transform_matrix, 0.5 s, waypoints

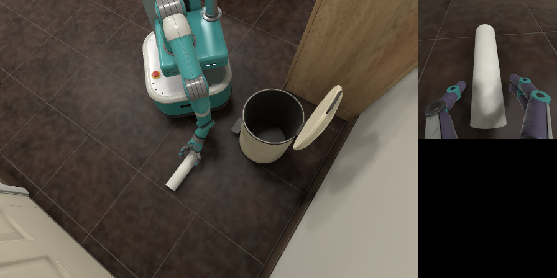R 488 -82 62, 53 -55 -65, -72 -69 0, 71, tips 0 -43 122, 10 42 123, -10 42 123. Camera 825 66 1230, -34 -2 -94, 17 98 -8
matrix: 0.452 -0.721 0.525 0.488 -0.471 -0.693 -0.546 -0.082 0.758 0.000 -0.652 0.062; gripper: 0.071; thumb: 0.000 -0.043 0.122; index: 0.010 0.042 0.123; middle: -0.010 0.042 0.123

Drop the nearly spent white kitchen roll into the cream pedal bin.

matrix: 0.456 -0.714 0.530 0.493 -0.467 -0.700 -0.540 -0.087 0.757 -0.001 -0.653 0.029; gripper: 0.057; thumb: 0.000 -0.039 0.122; index: 0.010 0.033 0.123; middle: -0.010 0.033 0.123
